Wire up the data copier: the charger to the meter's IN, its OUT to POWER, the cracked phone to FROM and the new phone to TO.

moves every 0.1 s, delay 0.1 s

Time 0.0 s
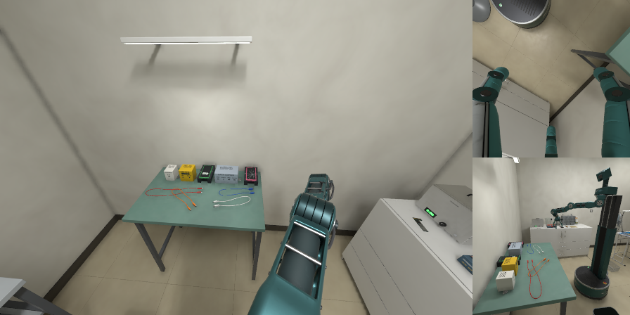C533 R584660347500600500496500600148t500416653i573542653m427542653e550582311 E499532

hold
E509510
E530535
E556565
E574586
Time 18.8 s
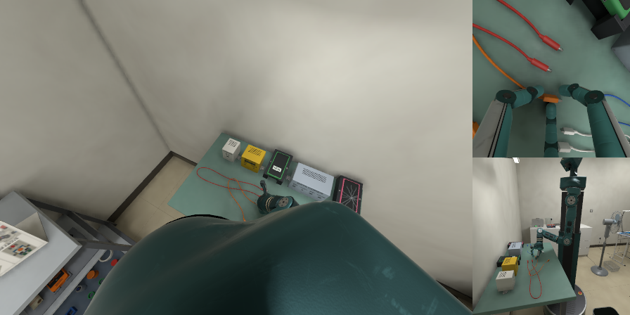C558 R544690302520595523594488467029t500477653i520512653m480512652e500648241 E462557

R503482502504500493500t500502500i499499500m501499500
R507479504505497488500t500504499i495497498m504498499
R512479506504492484500t500502500i498499500m501499500
R516481508503487479500t500501499i498499499m501499499
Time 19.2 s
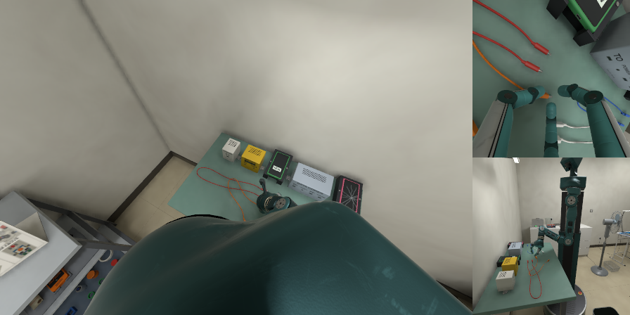C558 R547682303533590530592476470024t500480652i517510652m482510652e498648240 E462557

R517482510501483476500t500504498i495497498m505497498
R515483509500481476500t500501500i499500500m500500501
R513483508498480476500t500503500i496498499m503498499
R510484507496480476500t500504499i495497498m505497498
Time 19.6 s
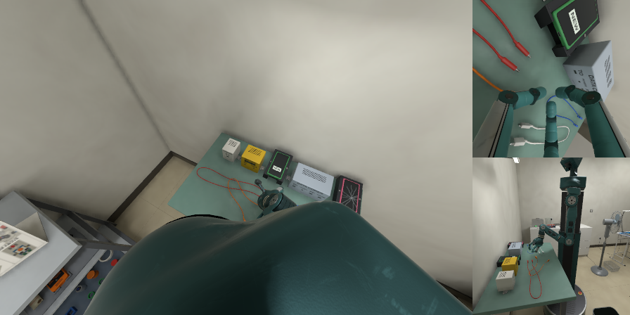C558 R554674308552574542584445494020t500482652i515509651m484509652e497648239 E462557

R507485507494480476500t500499501i502501501m499500501
R505487505492480477500
R502489503489481478500
R500492502488481479500
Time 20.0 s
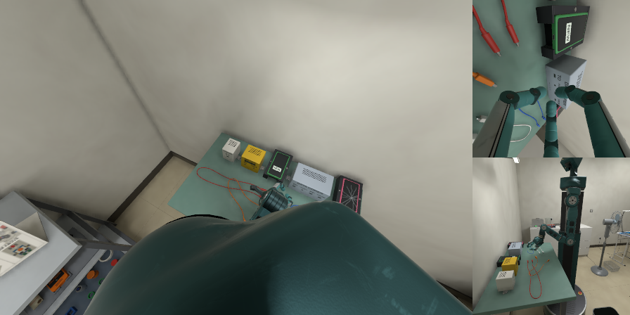C558 R557668310561560551559422522021t500481652i516509652m484509652e496648237 E462557

R498494501486480480500
R496496499485481481500
R495498498483481482500
R494500496482482482500
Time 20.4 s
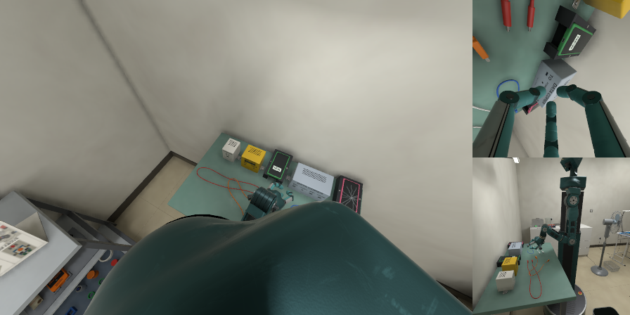C558 R555666310562555557525418552022t500481652i517510652m483510652e495648235 E462557

R493502495480482483500
R493504494479483483500
R493505492479484484500
R493505491478484484500
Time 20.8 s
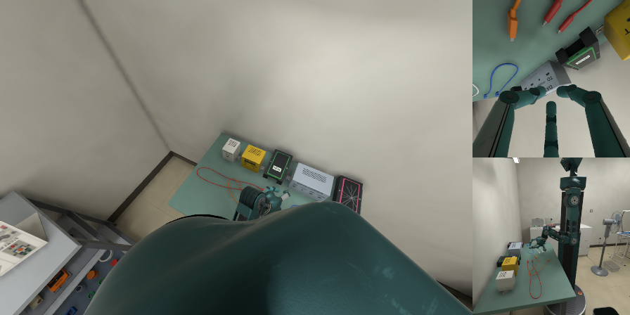C558 R552667307561556556490435576022t500481652i517510652m483510652e494648231 E462557

R493505491478485485500
R493505491477486485500
R492505491477486484500
R492505490477486484500
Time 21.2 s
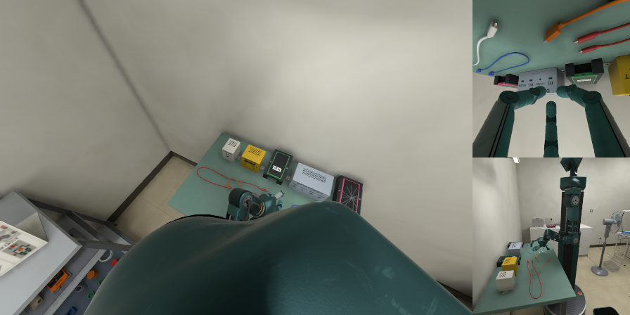C558 R549669303563560550460469586022t500481652i517510652m483510652e496647227 E462557

R493504490477486484500
R493503491477486484500
R493503493477487484500
R492503494477487484500
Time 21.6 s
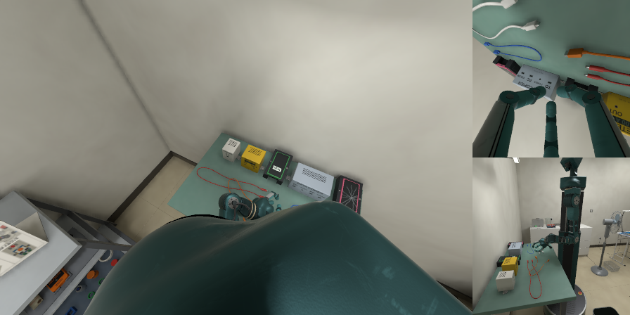C558 R546671299567560543440509580022t500481652i517510652m483510652e498647223 E462557

R492503495477487483500
R491503496478486483500
R490504498478486483500
R489504500478486483500
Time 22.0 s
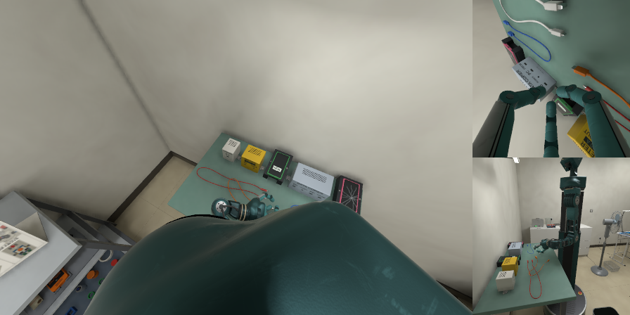C558 R543672297574556538434548557022t500481652i517510652m483510652e502646221 E462557

R487506501477486484500
R486509503477486484500
R486512504476486486500
R485516505475486487500
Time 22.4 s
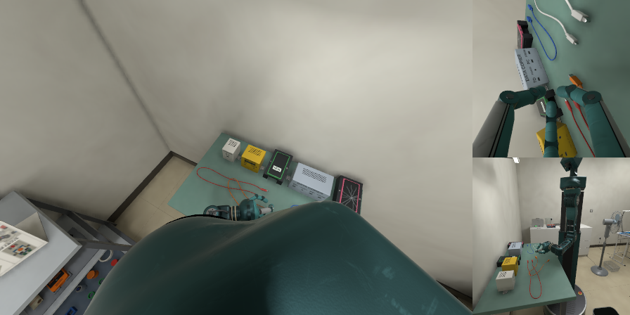C558 R537675298579550536441577523022t500481652i517510652m483510652e505646222 E462557

R484518506476487489500
R485519506478489492500
R488516505482492495500
R492512503487495497500
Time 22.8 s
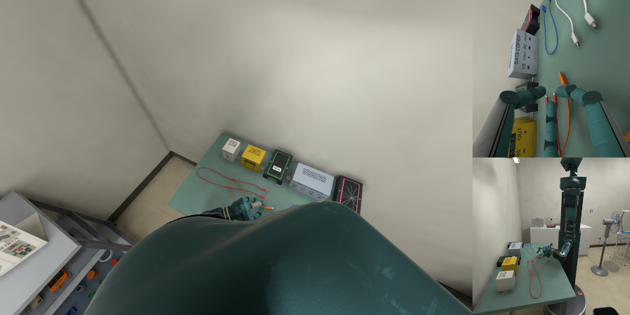C558 R531683300580550532451586488022t500481652i517510652m483510652e506647225 E462557

R496507502493498499500
hold
R500501500
hold
hold
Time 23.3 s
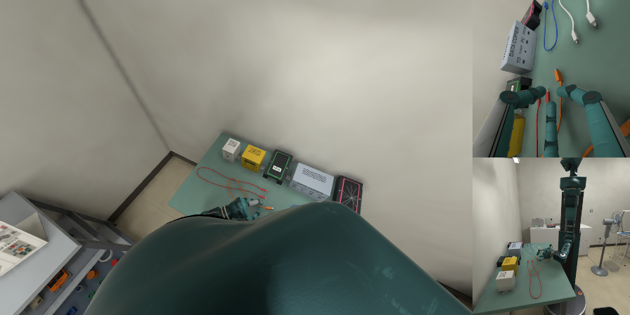C558 R530685301580551531452586481022t500481652i517510652m483510652e506647226 E462557

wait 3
R502501500
R506502500
R512504500500501500500
R517506500500502500500
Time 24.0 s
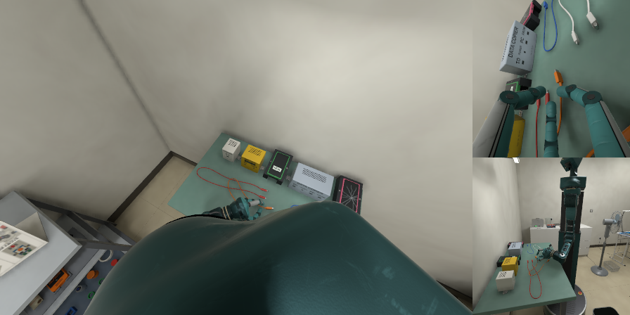C558 R533686301580551530452586482022t500481652i517510652m483510652e505647225 E462557

R519507499500503500500
R519508499500503500500
R515509500500502500500
R510509500
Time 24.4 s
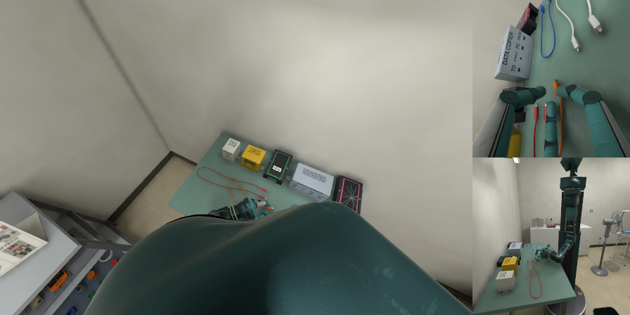C558 R540689301581552527451586483022t500481652i517510652m483510652e502647225 E462557

R506508500500501500500
R503507500
R502505500
R501503500
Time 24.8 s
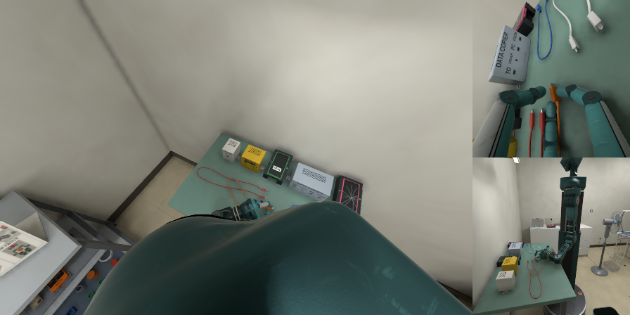C558 R542692301582551526451586484021t500481652i517510652m484509652e502647226 E462557

hold
hold
Rt500503500i499499501m502499500
Rt500505500i497498500m504498500
Rt500505500
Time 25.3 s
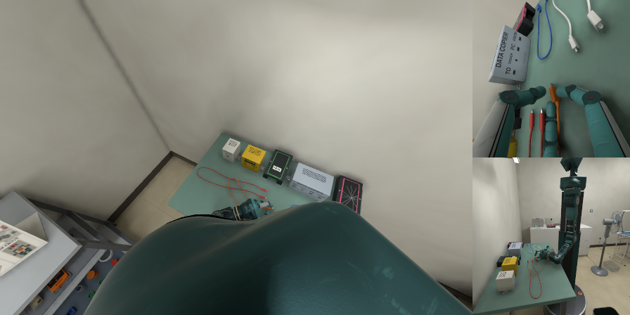C558 R542692301582551526451586484018t500482653i515509652m485509652e502647226 E462557

Rt500505500i496498500m504498500
Rt500505500m504498500
Rt500505500i501501500m499500500
Rt500505500
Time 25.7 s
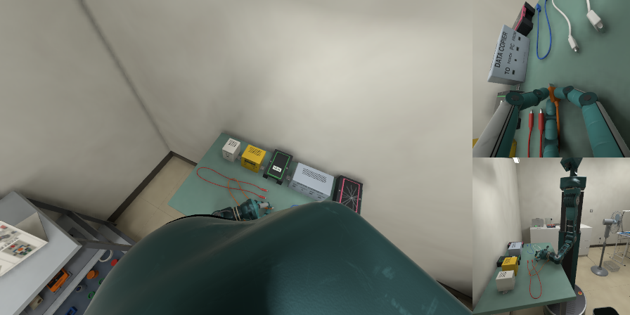C558 R542692301582552526451586484009t500489653i512507652m488507653e502647226 E462557

Rt500501499i498499499m502499499
Rt500504497i493496497m507496497
Rt500505497i492495497m509495497
Rt500506497i492495496m509495496
Rt500507497i491495496m509495495
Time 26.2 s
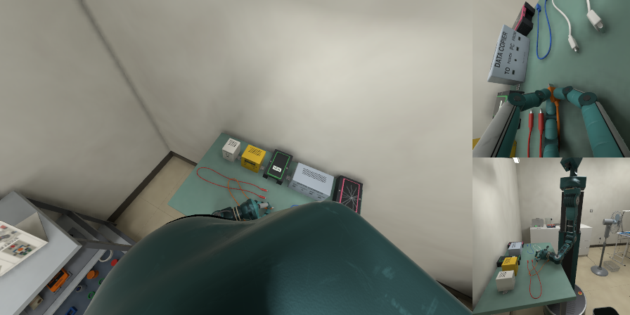C558 R542692301582551526451586484007t500490652i512507652m489506652e501647226 E462557

Rt500507496i490494495m510494494
Rt500508496m511494494
Ri489494494
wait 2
R500499500t500511494i485491491m515491491
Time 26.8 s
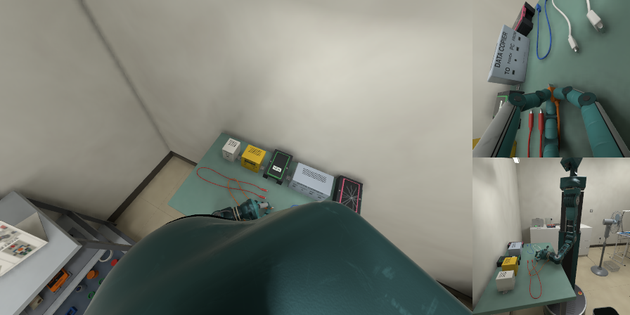C558 R542692301582551526451586484006t500491652i511507652m490506652e501647226 E462557

R500496500t500512494i484491491m516491490
R499490502499499500500t500512493i483490489m517490489
R496485504497498499500t500512493i482489488
R490480510493496497500t500512493i481489488m518490488
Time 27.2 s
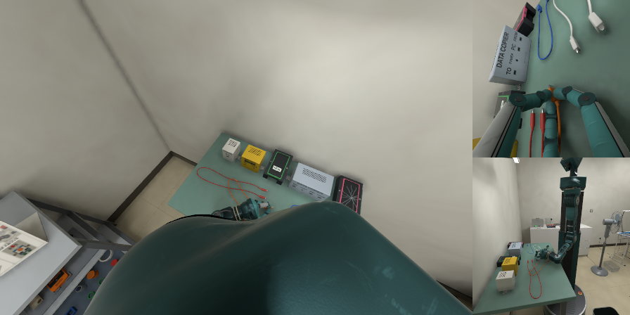C558 R542690301581552526451586482004t500493651i511506652m491505652e502647225 E462557

R484478516488493495500t500513492i480488486m519489487
R477477525482490492500t500514492i479488486m520489486
R471480530478487490500t500514491i478487484m521488485
R468484533477486489500
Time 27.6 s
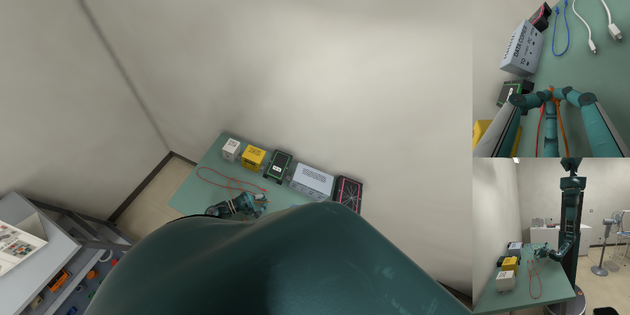C558 R534681309583550525462584460003t500493651i511506652m491505651e502648229 E462557

R468488532477485488500t500516490i476486483m523488484
R468493532477485488500i475486482m523487483
R469496532477485487500t500517490i474485481m524487482
R469498532478484487500t500517489i473485480m525486481
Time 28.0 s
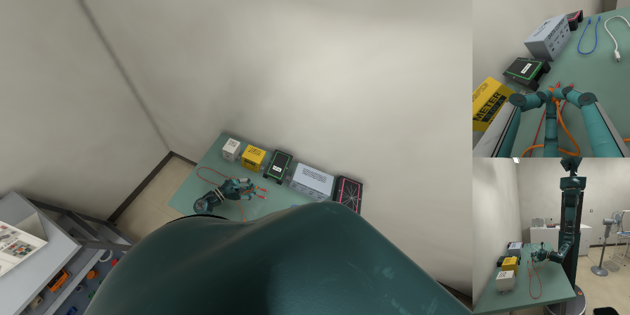C558 R520676323586543527488569429003t500493651i511506651m491505651e499648239 E462557

R469500532479484487500t500518488i473484479m526486480
R468501531480484486500i472484478m527485479
R468502531480483485500t500519487i471484477m528485478
R469505531480483485500t500520487i470483476m528485477
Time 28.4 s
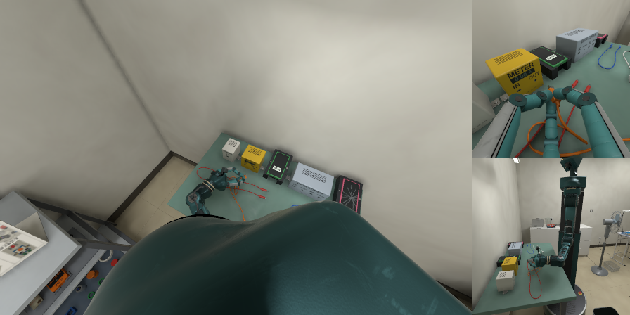C558 R507676336587534535518544412002t500494650i511506651m491505651e494648246 E462557

R469508532481483485500i469483474m529484476
R469512532482482485500t500521486i468482473m530484475
R469515531483482484500t500521485i468482472m531484474
R472517528485484486500i467482472m531484474
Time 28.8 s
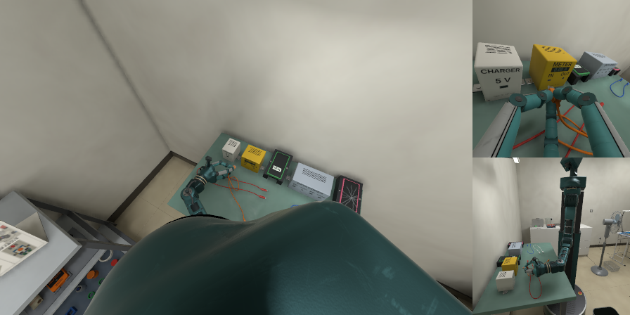C558 R494680350584525549547511413002t500494650i511506651m491505651e488646255 E462557

R476518524487486488500i467482472m531484474
R483515517491490491500i467482472m531484474
R490510510494493495500i467482472m531484474
R495505505i467482472m531484474
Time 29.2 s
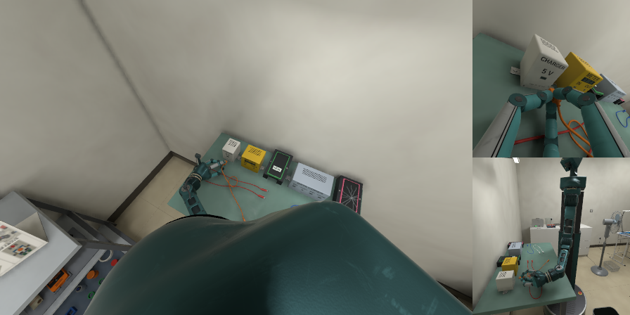C558 R484686359578520559562489422002t500494650i511506651m491505651e484644261 E462557

R499502501499499500500m531484474
R500500500t500521486m531484474
Rm531484474
Ri467482471m531484474
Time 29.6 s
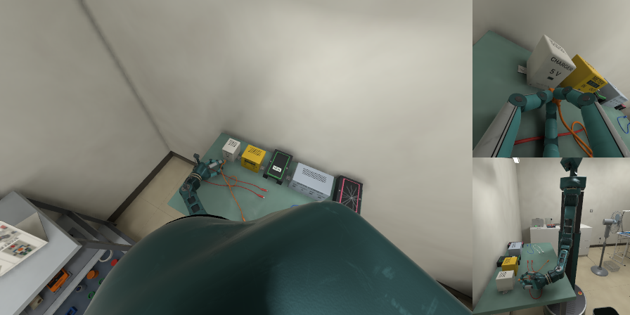C558 R483687360577521560563487424002t500494650i511506651m491505651e483644262 E462557

Ri467482471m532484474
Ri467482471m532484474
Ri467482471m532485474
Ri466482471m532485474
Ri466482471m532485474
Ri466482471m532485474
R501500501501500499500i466482471m532485474
R502499503502499499500i466482471m532485474
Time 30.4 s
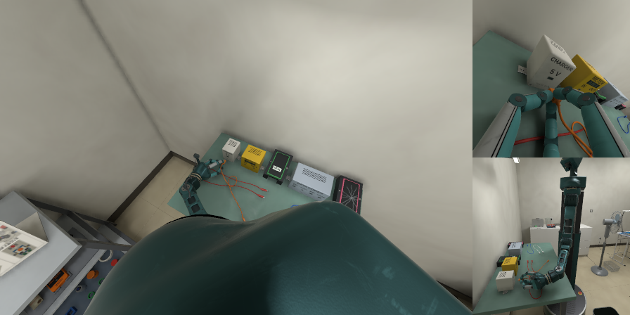C558 R484687360577520560563487424002t500494650i511506651m491505651e483644262 E462557

R504499504503499498500i466482471m532485474
R505499505504499498500i466482471m532485474
R504499506504499498500i466482471m532485474
R503500506503499498500t500522484i468482473
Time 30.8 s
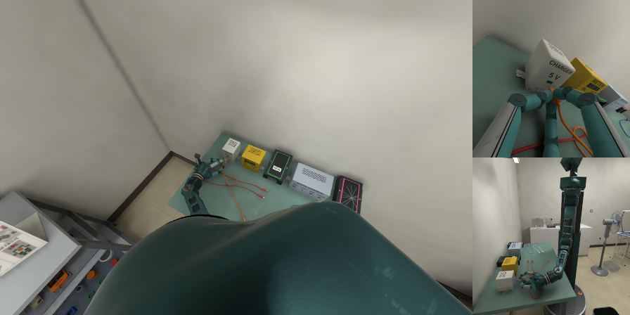C558 R485686362577515562564489424002t500494650i511506651m491505651e483644263 E462557

R503500505
R503500505
R503500504
R502501502
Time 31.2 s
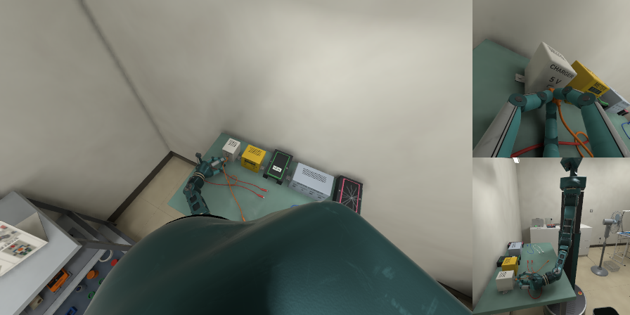C558 R486686364577513563564489424001t500495649i511506651m492505651e483643265 E462557

R501500501
R501500502
R503500504
R504500506
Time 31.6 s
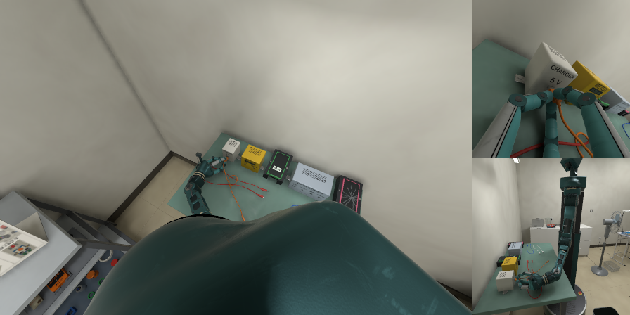C558 R487686365577513563564489424001t500495649i511506651m492505651e483643266 E462557

R505499509
R506499511
R507499512
R507499512
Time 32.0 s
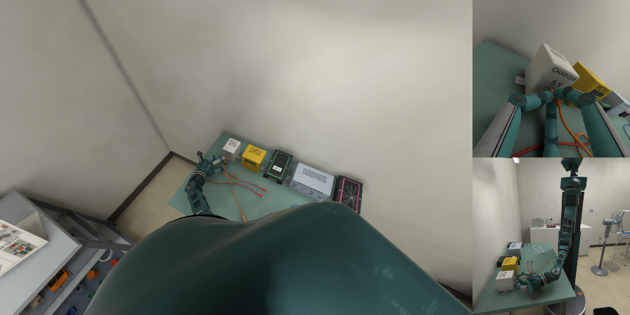C557 R488686367577513563564489424001t500496649i511506651m492505651e483642269 E462557

R507498510
hold
hold
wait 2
R506498507
